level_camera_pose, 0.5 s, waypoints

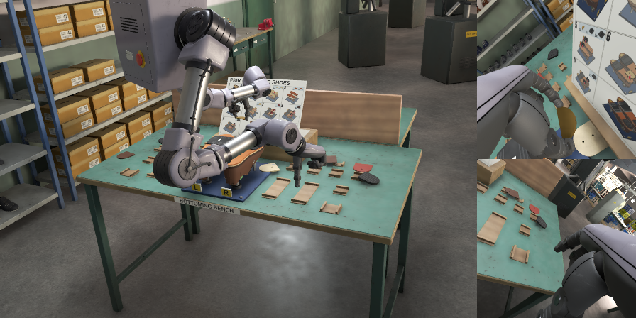R 177 617 1263, 13 99 8, 70 -15 69, 71, tips 16 -12 123, 26 105 125, 5 44 74, -11 40 66, -27 38 59. L -39 642 1949, 2 100 2, 84 0 -55, 31, tips 15 -12 124, 23 -72 126, 5 -43 68, -12 -41 60, -27 -38 55. Base. Camera 837, -3 40 92, 100 7 0
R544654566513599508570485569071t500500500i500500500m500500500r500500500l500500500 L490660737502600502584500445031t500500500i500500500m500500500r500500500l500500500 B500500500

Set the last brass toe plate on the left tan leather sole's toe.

L490660737502600502584500445016t501495500i500505499 B497454547
